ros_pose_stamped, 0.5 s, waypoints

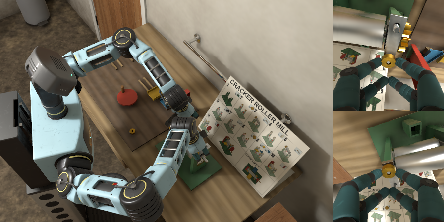R 515 -154 1016, 34 3 -94, -11 99 0, 22, tips 18 -18 131, 19 20 131, -19 8 127, -19 -6 127. L 514 4 1015, 29 18 -94, -52 86 0, 21, tips 19 19 131, 19 -19 131, -19 -8 127, -19 6 127. Base. Camera 244 -688 2119, 15 55 -82, 96 -26 -1
right_pose: {position: {x: 0.5145, y: -0.1545, z: 1.0162}, orientation: {x: -0.054, y: 0.983, z: 0.008, w: 0.173}}
right_gripper: {position: 0.0218}
right_thumb: {thumb_x: 0.0183, thumb_y: -0.0183, thumb_z: 0.1308}
right_index: {index_x: 0.0186, index_y: 0.0197, index_z: 0.1309}
right_middle: {middle_x: -0.0186, middle_y: 0.0081, middle_z: 0.1272}
right_ring: {ring_x: -0.0186, ring_y: -0.0058, ring_z: 0.1271}
left_pose: {position: {x: 0.5135, y: 0.0037, z: 1.0147}, orientation: {x: -0.264, y: 0.948, z: 0.048, w: 0.168}}
left_gripper: {position: 0.0212}
left_thumb: {thumb_x: 0.0188, thumb_y: 0.0186, thumb_z: 0.1313}
left_index: {index_x: 0.0186, index_y: -0.0188, index_z: 0.1311}
left_middle: {middle_x: -0.0186, middle_y: -0.0078, middle_z: 0.1271}
left_ring: {ring_x: -0.0186, ring_y: 0.0062, ring_z: 0.1269}
base: {forward: 0.0000, left: 0.0000, turn_left: 0.000}

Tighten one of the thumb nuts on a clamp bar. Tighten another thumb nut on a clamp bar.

right_pose: {position: {x: 0.5145, y: -0.1548, z: 1.0165}, orientation: {x: -0.054, y: 0.984, z: 0.008, w: 0.172}}
right_gripper: {position: 0.0350}
right_thumb: {thumb_x: 0.0183, thumb_y: -0.0251, thumb_z: 0.1308}
right_index: {index_x: 0.0186, index_y: 0.0254, index_z: 0.1311}
right_middle: {middle_x: -0.0186, middle_y: 0.0231, middle_z: 0.1306}
right_ring: {ring_x: -0.0186, ring_y: -0.0232, ring_z: 0.1306}
left_pose: {position: {x: 0.5132, y: 0.0030, z: 1.0150}, orientation: {x: -0.266, y: 0.948, z: 0.048, w: 0.168}}
left_gripper: {position: 0.0349}
left_thumb: {thumb_x: 0.0188, thumb_y: 0.0265, thumb_z: 0.1313}
left_index: {index_x: 0.0186, index_y: -0.0251, index_z: 0.1312}
left_middle: {middle_x: -0.0186, middle_y: -0.0237, middle_z: 0.1305}
left_ring: {ring_x: -0.0186, ring_y: 0.0236, ring_z: 0.1304}
base: {forward: 0.0000, left: 0.0001, turn_left: 0.000}
